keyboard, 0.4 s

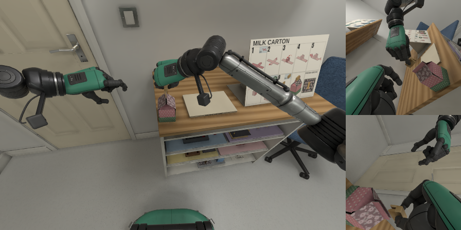R -25 280 394, -5 78 62, -100 1 -9, 2, tips 15 35 124, 16 59 125, 7 45 63, -10 42 56, -22 41 51. L -194 275 336, 27 84 48, -85 44 -28, 41, tips 15 -9 117, 15 -86 118, 7 -44 74, -9 -40 66, -21 -39 60. Base. Head -2 41. Camera 450, 0 74 67, 100 0 0

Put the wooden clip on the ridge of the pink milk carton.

R> a1 f2 x2
